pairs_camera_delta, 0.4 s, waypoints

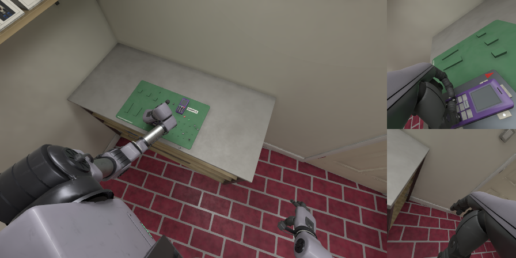R 416 371 667, 0 38 92, 70 -66 27, 96, tips 15 -12 123, 26 105 124, 5 106 125, -16 106 122, -40 102 103. L -248 -62 951, 1 33 94, 96 25 -10, 1, tips 15 -34 108, 22 -56 110, 5 -44 65, -12 -42 58, -28 -40 53. Base. Head 45 68. Camera 889, 0 -38 -92

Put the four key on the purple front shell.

R: thumb thumb_x=+0 thumb_y=+0 thumb_z=+0 index index_x=+0 index_y=+0 index_z=+0 middle middle_x=+0 middle_y=+0 middle_z=+0 ring ring_x=+0 ring_y=+0 ring_z=+0 | L: position x=+1 y=+1 z=+2 grip=-1 thumb thumb_x=+0 thumb_y=-3 thumb_z=-2 index index_x=+0 index_y=+4 index_z=-2 middle middle_x=+0 middle_y=+0 middle_z=+0 ring ring_x=+0 ring_y=+1 ring_z=+1 little little_x=+0 little_y=+1 little_z=+1 | base forward=+0 left=+0 turn_left=+0.0
